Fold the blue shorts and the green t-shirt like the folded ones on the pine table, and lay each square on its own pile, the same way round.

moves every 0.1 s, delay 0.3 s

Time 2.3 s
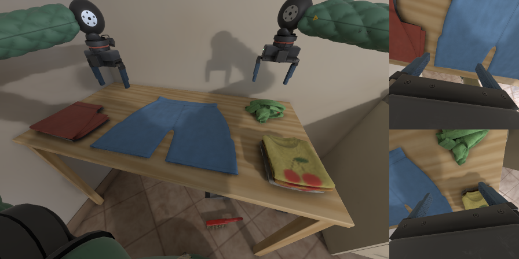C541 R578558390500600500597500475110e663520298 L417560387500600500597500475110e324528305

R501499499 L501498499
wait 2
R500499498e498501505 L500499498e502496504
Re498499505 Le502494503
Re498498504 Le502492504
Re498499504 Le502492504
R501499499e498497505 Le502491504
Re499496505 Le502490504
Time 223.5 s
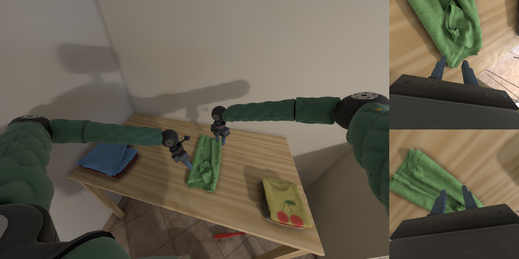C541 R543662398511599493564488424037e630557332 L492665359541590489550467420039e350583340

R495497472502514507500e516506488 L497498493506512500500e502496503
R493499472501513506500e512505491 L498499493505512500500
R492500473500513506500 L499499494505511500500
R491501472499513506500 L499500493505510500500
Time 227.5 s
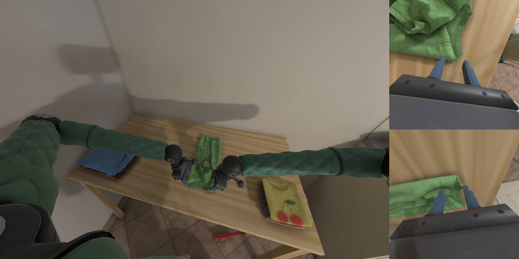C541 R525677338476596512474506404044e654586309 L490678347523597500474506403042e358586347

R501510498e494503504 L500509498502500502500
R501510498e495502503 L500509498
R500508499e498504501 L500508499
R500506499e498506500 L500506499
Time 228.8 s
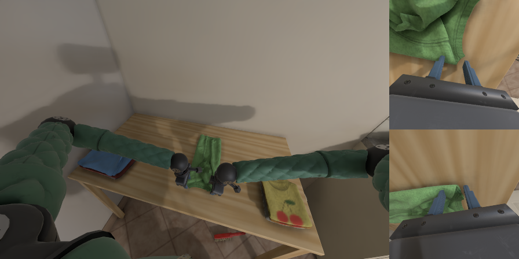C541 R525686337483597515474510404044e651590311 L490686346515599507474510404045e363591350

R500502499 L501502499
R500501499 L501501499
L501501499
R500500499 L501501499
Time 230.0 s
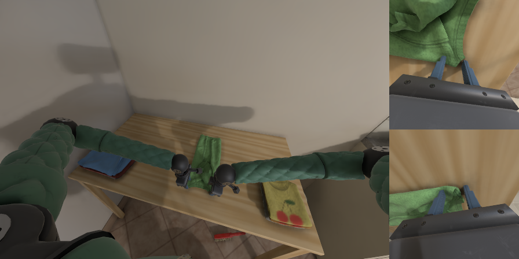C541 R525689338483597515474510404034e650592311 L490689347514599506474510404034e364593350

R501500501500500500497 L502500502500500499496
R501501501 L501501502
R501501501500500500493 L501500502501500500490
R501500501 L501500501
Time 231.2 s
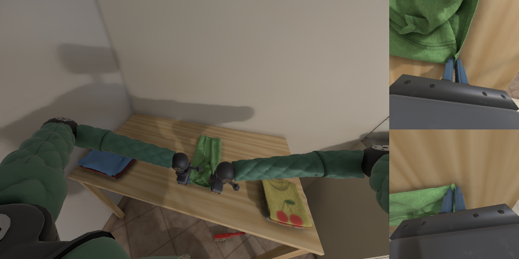C541 R525689341483597515475510404007e650591311 L491689350515599507474511404007e365592351

R501500500
hold
R501501499
hold
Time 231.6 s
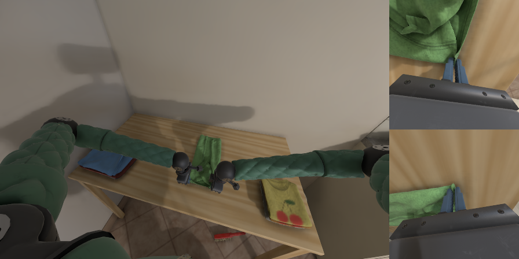C541 R525689342483597515475510404006e650591311 L491689350515599507474511404007e365592351

hold
R502499500 L501499500
R502496502 L501496502499500501500
R502492504499500500500 L502492504
R502487505 L503487506499500500500
R503483507499500500500 L503483507499500500500
R503480509498500501500 L503480509498500501495
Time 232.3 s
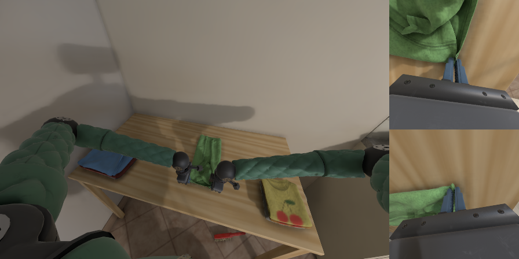C541 R526688343483598514475509404006e650590311 L491688351514599506474510404006e365591351

R503479511498500501495 L503479511498500501500
R504479512498500501500e501483504 L504479512498500501500
R504479512498500501500 L504479513498500501500
R504479513498500500500 L504479513498500501500
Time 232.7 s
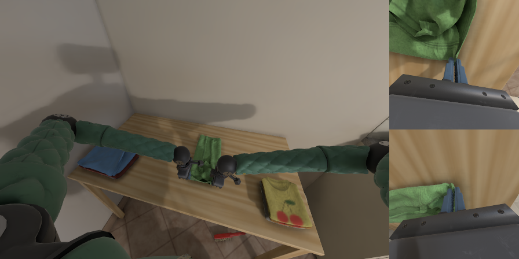C541 R527681346482598512475507404005e652584312 L492681354514599504474507404005e365587352

R504479513498500500500 L504479513497500501500
R504479513497500501500 L504480513497500501500
R505480514497500501500 L505479515497500501500e507489508
R505481514498500501500 L505480515498500501500e508490508
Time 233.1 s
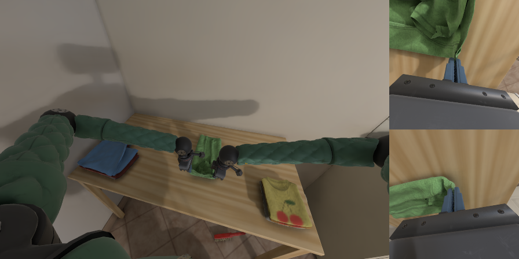C541 R528673352482598509474504403004e652578313 L494673360513599501474504404004e366583354

R505481514498500501500 L504481515498500501500e508489508
R505481515497500501500 L504482515497500501500
R505482516497500501500 L505482516497500501500
R505482516497500501500 L505482516497500501500
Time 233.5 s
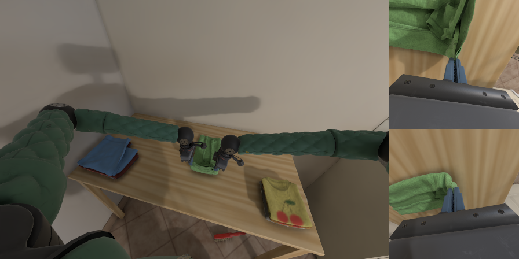C541 R530665358480598505474500403004e653572313 L495665367512599497474500403004e368578356

R506483516497500500500e496491505 L505483517497500501500
R506483517497500500500e495491506 L505483518497500501500
R505484518497500501500e496493505 L505484519497500501500
R506486518497500501500 L505486518497500501500
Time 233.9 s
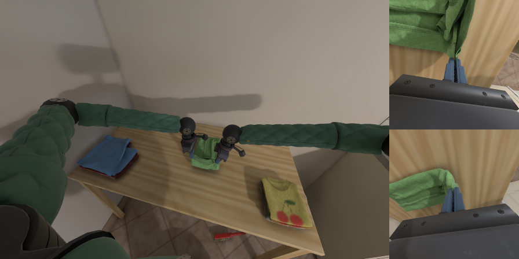C541 R531658365479598501474495403004e653568313 L497658374511599492474495404004e370574358

R506487519497500501500 L506487518497500501500
R506489519497500501500 L506488519497500501500
R506490520496500501500 L506489521497500501500
R507490520496500501500 L506491522496499501500
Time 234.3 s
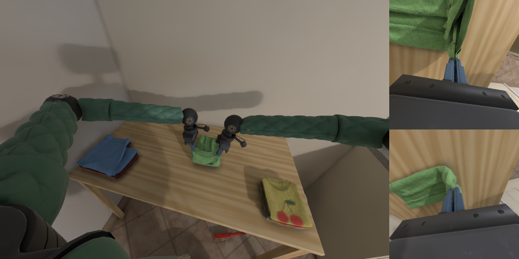C541 R534652373478597496475490404004e652565315 L499653382509599487474490404004e374572361

R507493521496500501500 L506493522496500501500
R507495521497501501500 L506495521496500501500e521500511
R506498521497500501500 L505498521497500502500
R506499521497500501500 L506500522497500502500
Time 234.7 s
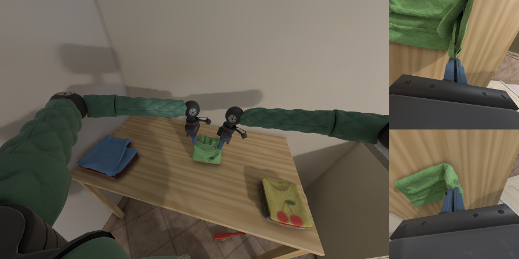C541 R536649381476597491475485404004e650565317 L501649391508598482475484404004e378571364

R507501521496500501500 L507501521496500501500
R507503521496500501500 L506503521496500501500
R506504521496500501500 L506504521497500501500
R506506520497500501500e483509512 L505506520497500501500
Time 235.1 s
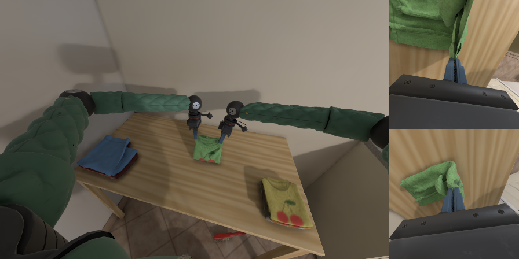C541 R538648391475596486475479405004e646566319 L503649400506597477475479406004e385571367

R507508520497500501500 L505508520497500501500
R506510518497500501500 L505510519497500501500
R506511517497500501500 L505511519497500501500e528510509
R506511518497501501500 L505511518497500502500e529508509
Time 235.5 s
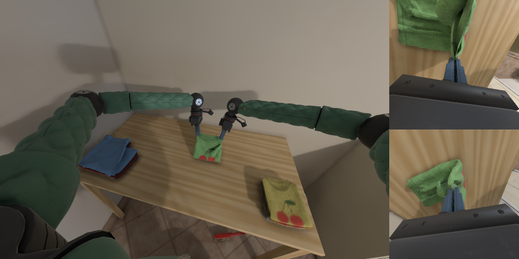C541 R541651400473594480475474407004e641569322 L505652409505596471475473407004e392573369

R506513518497501501500 L505512518497500502500e531510509
R506514516497500500500 L505513516497500501500e529513507
R506514517498500500500 L505514516497500501500e530515506
R504514516498500501500 L504515516498500501500e532514507
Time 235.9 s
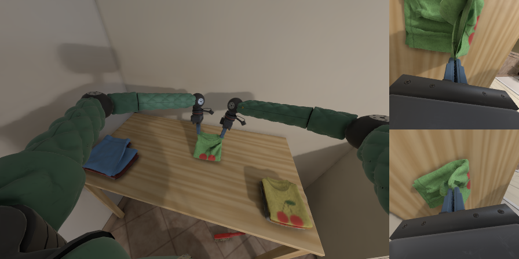C541 R543656408472593476475468408004e636573326 L507657418503594466475468408004e400576372

R505516515497500501500 L504516516498500501500
R505516514497500501500 L504515515498500501500
R505516514498500500500 L505516514498500501500
R505516513498500500500 L504517514498500501500
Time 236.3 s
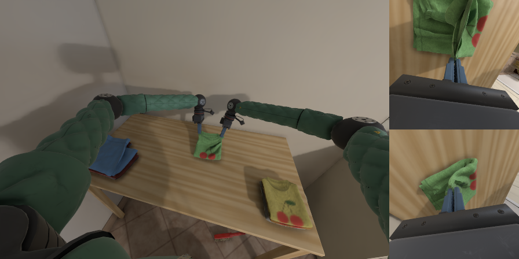C541 R545663415471591472476464410004e629578329 L509664425502593462476464410004e408580373

R505517513498500500500 L504517513498500501500
R505517513498500501500 L503517513498500501500
R504517512498500501500 L504517512498500501500
R504517510498500500500 L503517511498500501500
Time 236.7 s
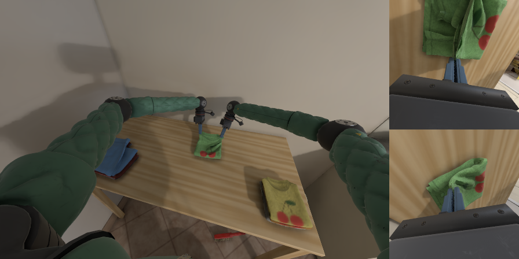C541 R546670421470590468476461411004e621584332 L510671431501591459476460411004e417585374

R503514508499500500500 L503514508e535513501
R503511507499500500500 L502511507499500500500e532510500
R503507504 L501506504
R501505502 L501504502
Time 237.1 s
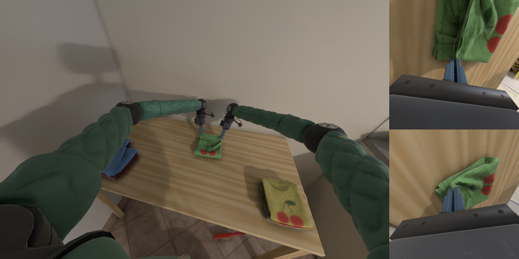C541 R548678427469589465476457413004e613589334 L511679437500590455477457413004e426589374

R501501500500500500500 L501501500500500501500
hold
hold
hold
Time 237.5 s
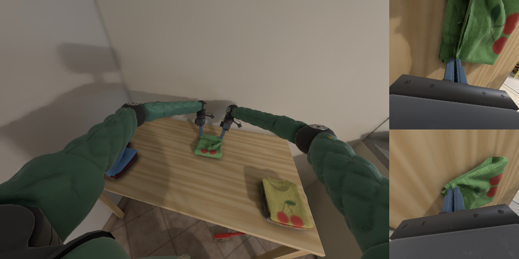C541 R548682429469588465476457413004e610591335 L512682439501589455477456413004e429590375

hold
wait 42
R501499499 L501498500
R501499500
R501499500 L501499500
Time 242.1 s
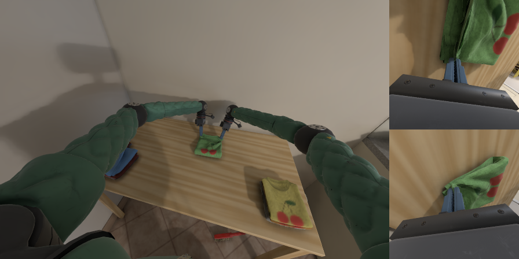C541 R548682429469588464476457413004e610591335 L512682439500589455477456413004e429590375

R501499501 L500499501
R502499501500500500510 L501499501500500500510
R502498501500500500505 L501498501500500500505
R501497501500500500505 L501498501500500500511
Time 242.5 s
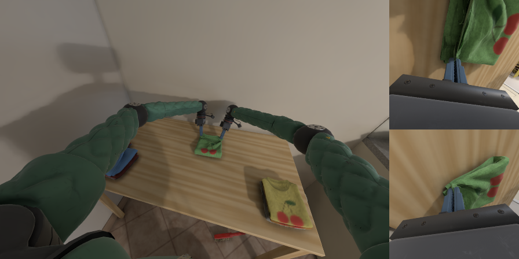C541 R549682430469588464476456413004e609591336 L512683440500589455477456413004e431590375

R500497500 L501497501
R501497500500500500513 L501497501500500500515
R501497500 L501496500
R501496501 L502496501501500500500
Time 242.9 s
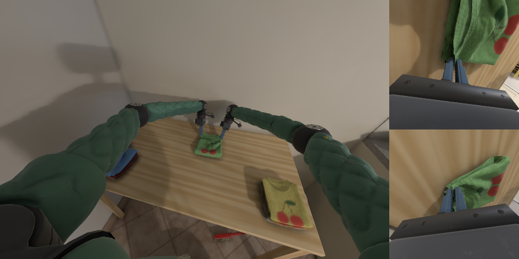C541 R549682431469588464476456413015e607591336 L512683441500589454477456413015e432590375

R502496503503500499500 L502496503503500500500
R502496505505500498503 L502497504505500499500
R503496506507500498500 L502496505506500498500
R502497506507499498500 L502496507507500498503
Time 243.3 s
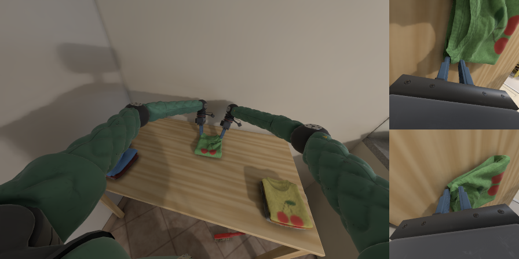C541 R549681432469589466476458412025e607590336 L513682442501590457477458412022e432590375

R504496506507500498500 L502495508507500498500
R503495506507500499500 L503495507507500499504
R503494506507500499500 L502494505507500499500
R502493504506500498504 L503493504507500498500
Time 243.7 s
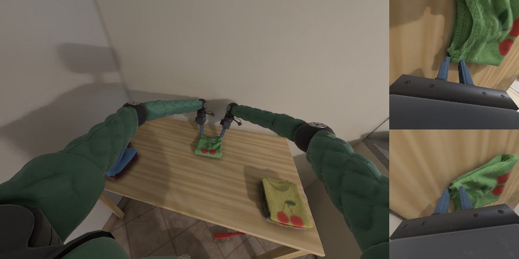C541 R550680435472592474475466409025e610588336 L513681445503593464476466409025e429589375

R502489503506500498500 L501489503506500498500
R502486502506500498505 L501486502506500498503e503496501
R502484502507500498500 L501484502507500499500e503494502
R501482501507500499503 L502483501506500499504e503495501
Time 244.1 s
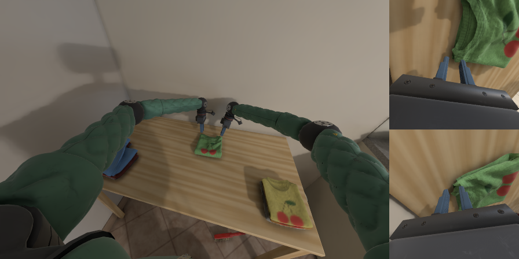C541 R551678438474595482475475406029e613585335 L514678448505596473475475406026e425586375

R501481500506500499500 L501481500505500498500e501495501
R501483497504500499506 L500482498504500499506e502497501
R499482491 L499482491e499498500
R498481483500500500507 L498481483501500500506e494497499
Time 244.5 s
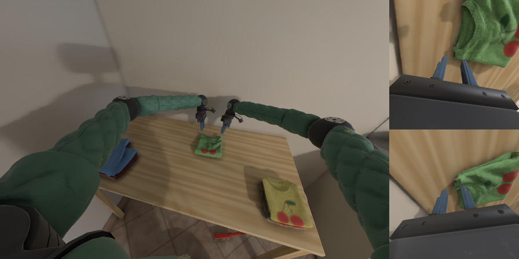C541 R551671439476597492474485404038e619580334 L514671449508598482475484405039e420581375

R497480475500500500500 L496480475e490496499
R496481469500500500506 L495481470500500500506e487496498
R495483466e514492493 L494483467e485497497
R494485465500500500505 L493485466500500500505e484498496
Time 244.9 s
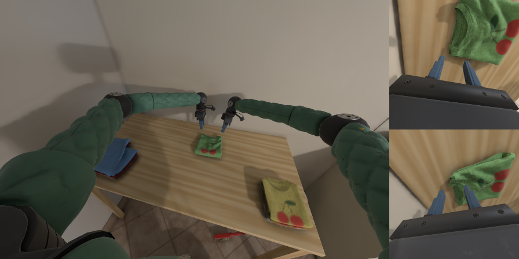C541 R550665433477597493474486404046e626575331 L513665443508598484475486404045e412577374

R494490467 L493489467e488500497
R494494471501500500500 L493494470500500500500e488501496
R494498473502500500500 L494497473502500499500
R494499474504500499500 L494499474504501499500
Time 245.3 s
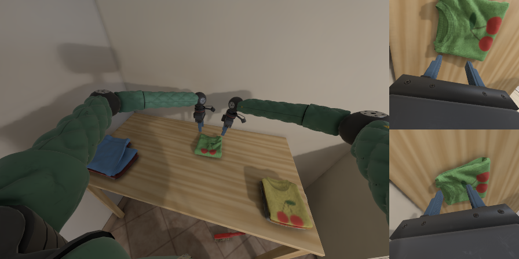C541 R548659420477597493474487404057e636569326 L511659430508598484475487404056e401574373

R494500475505500499500 L494500475505501499500
R494500475505500499500 L495500475505500498500
R495500475505500499500 L494500475505499498500
R494502476505500499500 L494502476505500499500e489501495
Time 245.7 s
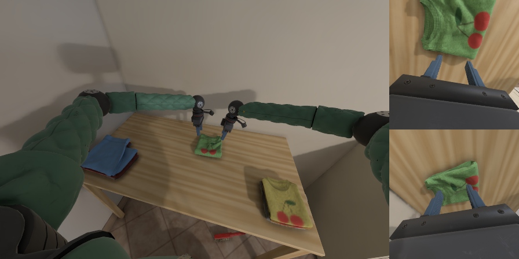C541 R545659409478598498474493404057e641567322 L508659420509599489474492404056e393573370

R495504476506500498500 L495504476506500499500
R495505477506500498500 L495505477505500499500
R495507477505500499500 L495507477505500499500
R495509478504500499500 L495508479505500498500
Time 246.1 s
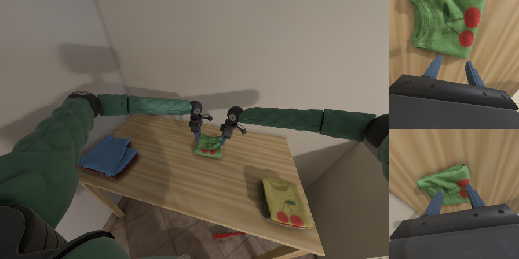C541 R543660400480598506474501404057e646566319 L506661410511599497474500403056e385573367

R496508482504500499500e501504499 L496507482504500498500
R496507485503500499500 L496507485503500499500
R498505489502500499500 L498505489502500500500
R499503492 L499503492502500500500
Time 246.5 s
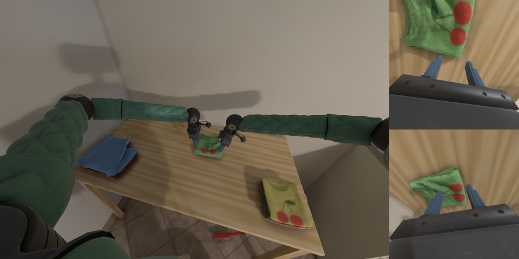C541 R540664392482598513474508404057e649567317 L503664402514599504475508404056e379575363

R500501496501500500500 L500501495
hold
hold
hold
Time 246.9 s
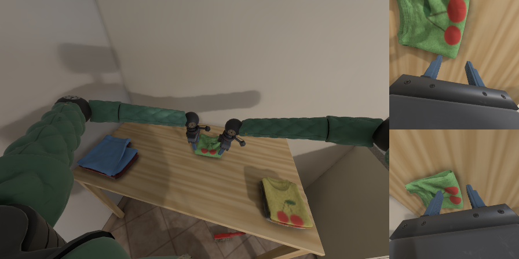C541 R540666389483597515474510404057e649567317 L503666399514599507475510404056e378576362

hold
hold
hold
L501498499
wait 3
R501502500501499500497 L501502499500500500497e506501503
R502505501501498500491 L500505500501500500500
R504510503502497499500 L500510502502500501500
R505514505502496499492 L500514502503500501486
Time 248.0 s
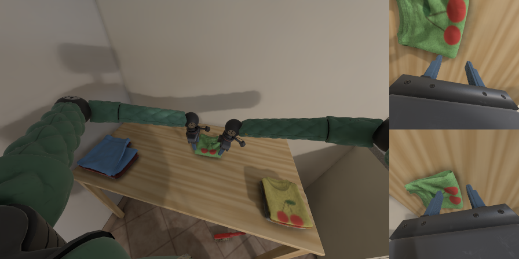C541 R540666389483597516474511404057e649567317 L503667399514599507475510404056e378575363

R504518505503496498500 L501517502503500501500
R503518504503496498500 L500517502503500501500
R503519502502497499500 L500518500503500501500
R502517500501498500500 L500517499
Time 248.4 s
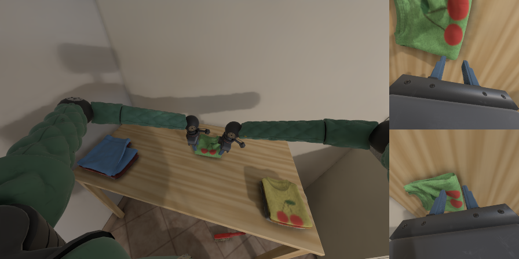C541 R541673391484597518480515403040e648570317 L502674401513599510474513404039e379578363

R501516498 L501515499
R500515499 L501514499e510508503
R501512499 L500511498
R501507499 L500506499
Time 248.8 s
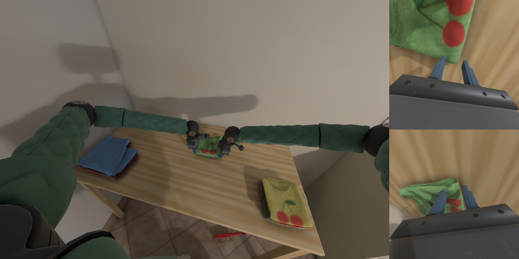C541 R542681392484597519483516403040e647575317 L502681401512598512474515405039e381582363

R500503498 L500502499
hold
hold
hold
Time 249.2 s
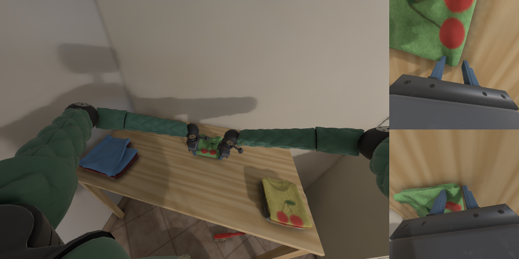C541 R542685392484597519483516403040e646577318 L502684401512598512474515405039e382583363

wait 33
R501499499 L501500499
R501504499 L501504499
R500509499 L501509499
R500508499 L500509499
R500504500 L501506499
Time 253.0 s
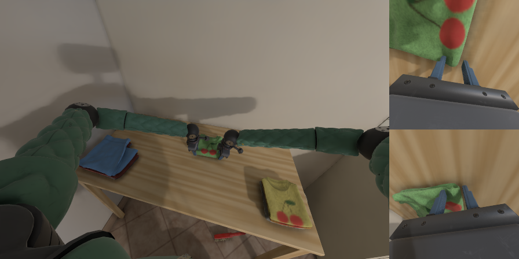C541 R542685392484597519483516403040e646578318 L502685401512598512474515405039e382584363

R500501500 L501502498
L501502498
hold
R501500499
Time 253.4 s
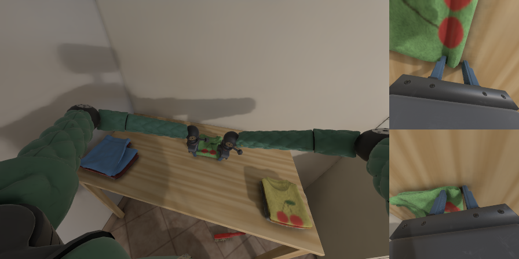C541 R541688392484597519483516403040e645580318 L502688401512598512474515405039e383586363

R500501499 L501501499
R500501499500500500493 L501501499500500500494
hold
R500501500500500500488 L501501500500500500491
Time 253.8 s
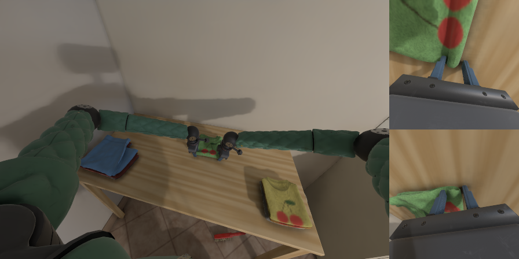C541 R542688393484597519483516403039e645580318 L502688401512598513474516405040e383586363

R501501501 L501501501
R501500501500500500490 L501501501500500501491
R501500501500500500490 L501501501
R501501501500500500497 L501502500499500501495
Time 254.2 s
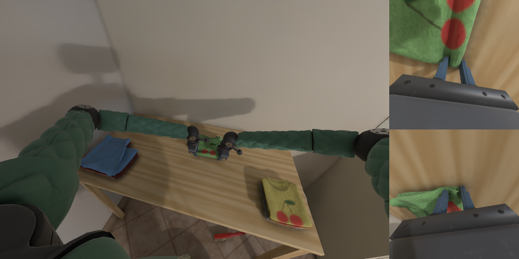C541 R542689393484597519483516403028e644580319 L503689402513598513474516405028e383586363

R501501501 L501502500
R501501501500500500493 L501502500500500500493
R501501501 L501502501
R501501501500500500495 L501502501500500500496
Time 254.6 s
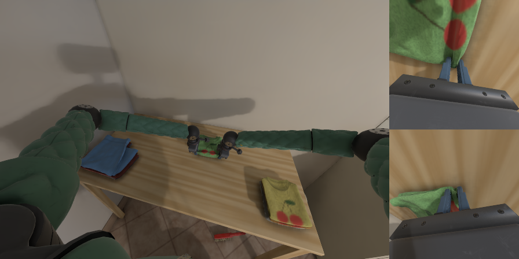C541 R542689394484597519483516403017e644580319 L503688403512598513474515405016e384586364

R501501501
R501502501 L501502501
R502501501 L501501501
R502501501 L501501501
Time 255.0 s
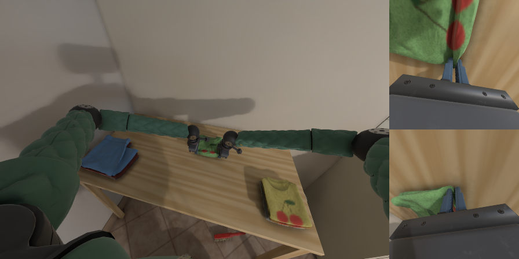C541 R542688395484597519483516403008e644580319 L503688404513598513474516405008e384586364

hold
L500502500
hold
L500501499
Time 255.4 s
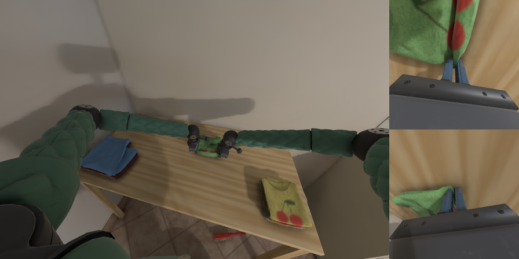C541 R542688396484597519483516403008e644580319 L503688404513598513474516405008e384586364

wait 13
R501499500 L501499499
R502497500499501500500 L501497500499500501500
R502493501 L501493500
R501489501499501500500 L501489500499500501500
R501484500499500500500 L501485500499500501500
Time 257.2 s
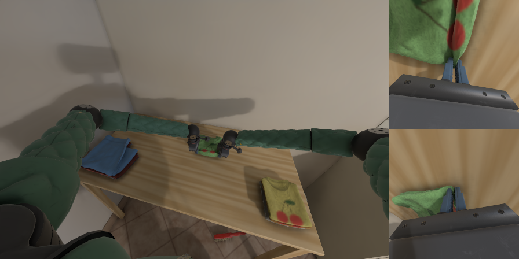C541 R542688396484597519483516403008e644580319 L503688404513598513474515405008e384586364

R501481500498501500500 L501482501498500501500
R502481500498501500500 L501481501498500501500
R501482501498501500500 L502481501498500501500
R501482501498501501500 L502482501498500501500
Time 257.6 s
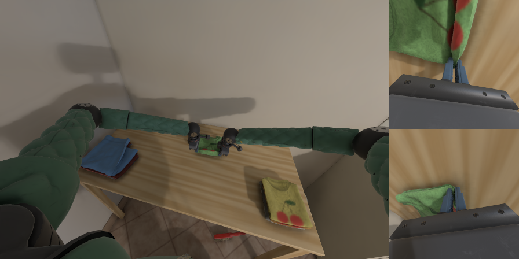C541 R542683396484597516482513403008e645577319 L503683405511599510474513404008e384583364

R501481502498501501500 L502481502498500500500
R501481501498501500500 L501481502498500500500
R501482501498501500500 L501482501498500501500e507493505
R501484500 L501484500e507493505
